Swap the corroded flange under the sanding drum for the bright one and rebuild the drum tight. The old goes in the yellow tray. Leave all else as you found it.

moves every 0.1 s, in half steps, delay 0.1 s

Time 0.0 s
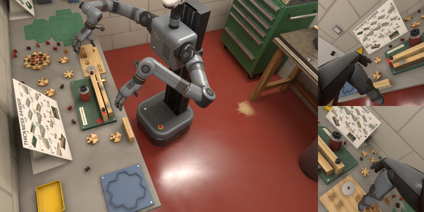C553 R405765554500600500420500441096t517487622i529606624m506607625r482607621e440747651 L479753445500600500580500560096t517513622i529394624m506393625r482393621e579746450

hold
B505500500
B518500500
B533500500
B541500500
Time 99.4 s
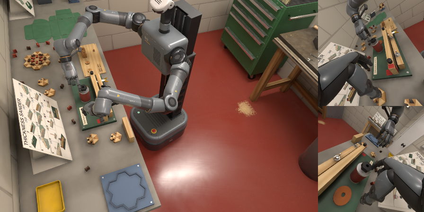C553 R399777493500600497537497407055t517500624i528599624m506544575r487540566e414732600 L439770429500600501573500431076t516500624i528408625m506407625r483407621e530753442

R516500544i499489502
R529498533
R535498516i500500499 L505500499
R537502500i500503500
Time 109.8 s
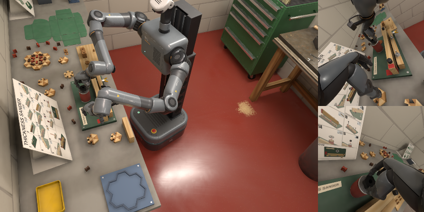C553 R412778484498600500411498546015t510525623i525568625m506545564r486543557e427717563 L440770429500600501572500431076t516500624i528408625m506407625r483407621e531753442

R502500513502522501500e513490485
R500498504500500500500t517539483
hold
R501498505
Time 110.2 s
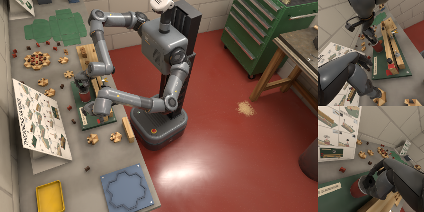C553 R412778484498600500412498548015t512524623i525568625m506545564r486543557e428716562 L439770429500600500572500431076t516500624i528408625m506407625r483407621e530753442

hold
hold
R501498503t515536486i497464483 L502498501
Rt513533489i497467486
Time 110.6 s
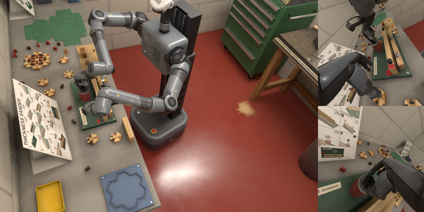C553 R412778484498600500412498548015t512524623i525568625m506545564r486543557e428716562 L439770429500600500572500431076t516500624i528408625m506407625r483407621e530753442

Rt511521496i498485497m500499501
R500498504t506496503i500506503m500499505r500499503
Rt502475502i502528501m500501507r500497506
Rt501467499i503531499m500501507r500499507 L499500502
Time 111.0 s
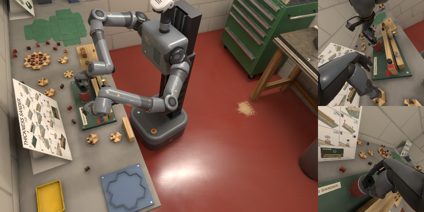C553 R412777485498600500413498548028t515517626i526578628m506544568r487542560e428716562 L440769429500600500572500431076t516500624i528408625m506407625r483407621e531753442

Rt503473497i503526496m500500506r500499506
Rt503484496i501513496m500499504r500499505
Rr500499503
hold
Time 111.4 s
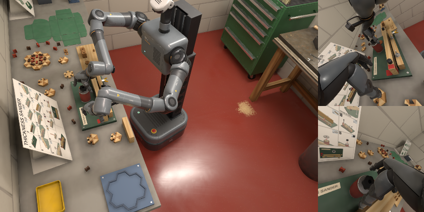C553 R412778485498600500413498549067t517489622i529601625m506544574r487540567e428716562 L440770429500600500572500431076t516500624i528408625m506407625r483407621e531753442

hold
hold
R500498500t500502501i500502500
R501484503t500513502i500496500
R499470506498496499500t500517500i499490500e505470512
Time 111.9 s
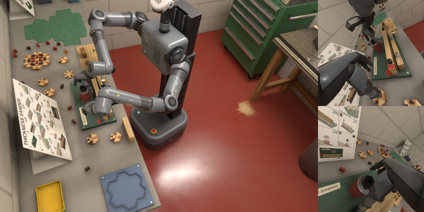C553 R412776485498600500413498549065t517491623i528600625m506544574r487540567e428715562 L440770429500600500572500431076t516500624i528408625m506407625r483407621e531753442

R496470514494478499500t500515496i499488498e495462536
R494476522492458498500t500510491i499489493
R490484529490440494500t500505493i500495495
R486490531486430492500i500497495
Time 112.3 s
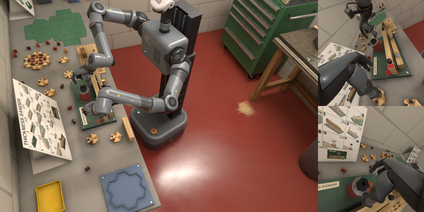C553 R411771488501600494402503522040t517508616i527585620m506544574r487540567e424709576 L440770429500600500573500431076t516500624i528408625m506407625r483407621e531753442

R485498533485426494500t500507499i499493499m500500499r500500499
R487500534485424494500t500500499i500498497m500500501r500501500
R487500534485424494500t500499500m500500501r500501500
R486500536485426494500t500497500r500500501
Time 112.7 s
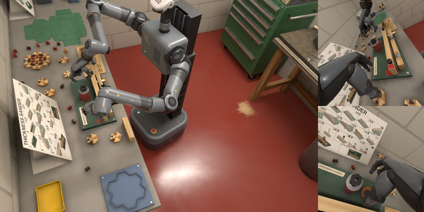C553 R408771495512598487406507466036t517510615i527582617m506544575r487541567e418714602 L440770429500600500572500431076t516500624i528408625m506407625r483407621e531753442

R485502533486426492500
R486506529486426492500
R485510526486428492500
R488518521486434492500
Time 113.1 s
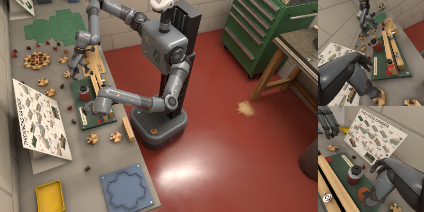C553 R406772502524596488439506421038t517509615i527583616m506544575r487540567e419719618 L440770429500600500572500431076t516500624i528408625m506407625r483407621e531753442

R491542516490460494500e500518516
R493568512e498516508
R498588508500498500500
R499596502
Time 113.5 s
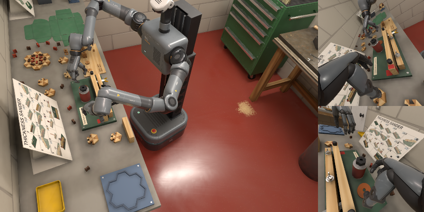C553 R405785505528595489454503411038t517509615i527583616m506544575r487540567e419723620 L440770429500600500572500431076t516500624i528408625m506407625r483407621e531753442

R500576500
R500548500
R500522500
hold
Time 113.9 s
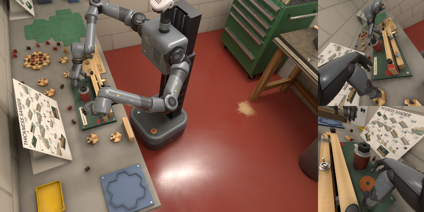C553 R404797505529595489454503411038t517509615i527583616m506544575r487540567e417728618 L440770429500600500573500431076t516500624i528408625m506407625r483407621e531753442

hold
R500500500
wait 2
R501502498
R500504496
R501508494
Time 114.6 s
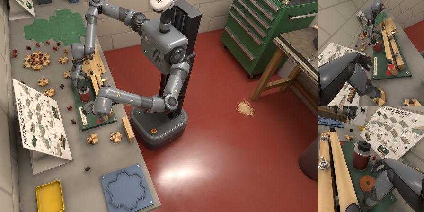C553 R405797504529595489454503411038t517509615i527583616m506544575r487540567e417728618 L440770429500600500572500431076t516500624i528408625m506407625r483407621e531753442

R501510494500498500500
R501510498
R500510500
R500510500
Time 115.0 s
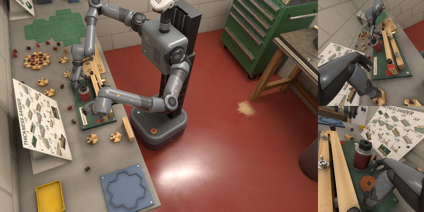C553 R405799504529595489455503411038t517509615i527583616m506544575r487540567e416729617 L440770429500600500572500431076t516500624i528408625m506407625r483407621e531753442

R500510500
R500510500
R500510500
R500510500
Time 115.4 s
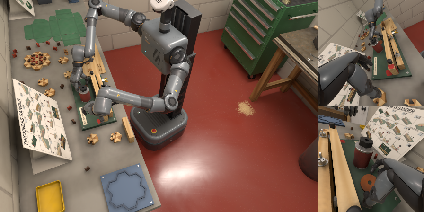C553 R405802503529595489455503411038t517509615i527583616m506544575r487540567e416730617 L440770429500600500572500431076t516500624i528408625m506407625r483407621e531753442

R500510500
R500500500
hold
hold
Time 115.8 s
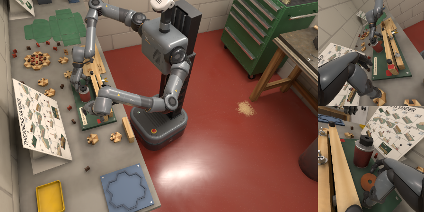C553 R405802504529595489455503411038t517509615i527583616m506544575r487540567e416731616 L440770429500600500572500431076t516500624i528408625m506407625r483407621e531753442

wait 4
R502502501
hold
hold
hold
R499506502t500505493i500495493
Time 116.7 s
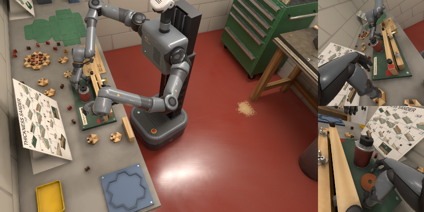C553 R405802504529595489455503411037t517510615i527583616m506544575r487540567e416731617 L440770429500600500572500431076t516500624i528408625m506407625r483407621e531753442

R499508502501500498500
R498506499t500504495i500496495
R498502499t500503501i500496500m500500499r500500499
R500502500t500503502i499494501m500500498r500500498
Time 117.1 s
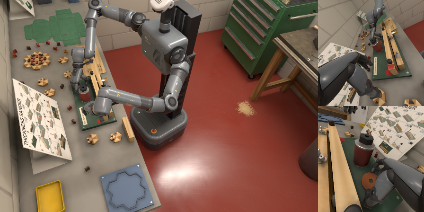C553 R404803504529595489455504411032t517513609i527580610m506544575r487540567e416731616 L440770429500600500572500431076t516500624i528408625m506407625r483407621e531753442

Rt500506499i499492498m500500497r500500497
Rt500507498m500500497r500500497
Rt501508498i500491497
Rm500500498r500500498
hold
Rt501510499i499489497
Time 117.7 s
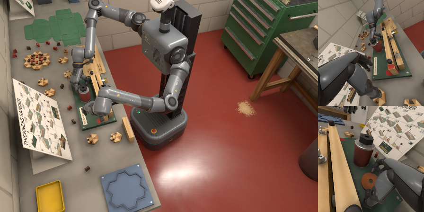C553 R404803504529595489455504411032t517513609i527580611m506544570r487540562e416731616 L440770429500600500572500431076t516500624i528408625m506407625r483407621e531753442

hold
R500502500t501511498i499488496m500500499r500501499 L502500501500498500500
R500494500 L513500505500488500500
R500482500t501513498i499487496m500500499 L531498511500474500500
R502454501 L555498520500454500500
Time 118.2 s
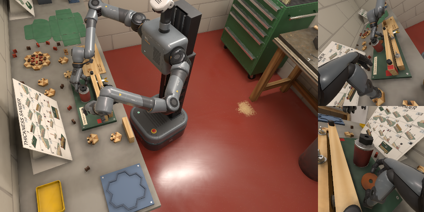C553 R404802504530595490455504411032t516513610i527580610m506544570r487541562e416731616 L442770431500600500579500439076t516500624i528408625m506407625r483407621e537755441

R503430502t502514497i499486495m500500499r500500499 L576496528500436500500
R502408501 L587496534500428500500
R501396503t503516497i499484495m500500499 L586496538503428499500
R497394512e516458516 L582498538503428499500
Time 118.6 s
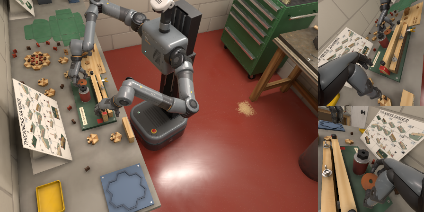C553 R405783504529595489455504411032t516513610i527580610m506544569r487541561e418725619 L460769437500600500599500486076t516500624i528408625m506407625r483407621e566755441

R497404529500502500500 L577498535501432498500
R494434566500512500500t503518496i499483494m500500499r500500499 L560498528501448498500
R490468601500518500500 L539500520503466499500
R487490615500520500500t503519495i499481493m500500499 L516500512501482498500
